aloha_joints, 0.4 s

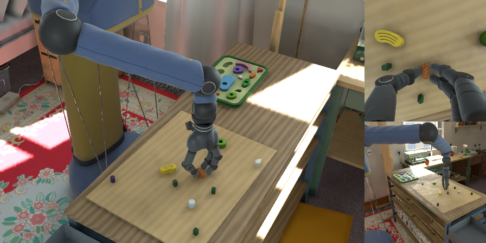R joints 95 45 -115 91 -68 2 66, 805 -364 38, 0 -1 -100, 35 94 -1, 22, tips 0 -23 177, 15 21 178, -15 22 178. Torso joints 788. Base. Camera 1455 -1329 1185, -47 62 -63, 79 61 1
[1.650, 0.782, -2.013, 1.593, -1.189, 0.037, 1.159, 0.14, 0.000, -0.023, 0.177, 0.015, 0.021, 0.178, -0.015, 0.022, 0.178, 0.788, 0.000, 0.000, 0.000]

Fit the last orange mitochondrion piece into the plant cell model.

[1.650, 0.782, -2.013, 1.593, -1.189, 0.037, 1.159, 0.04, 0.000, -0.014, 0.177, 0.015, 0.015, 0.178, -0.015, 0.013, 0.178, 0.788, 0.000, 0.000, 0.000]
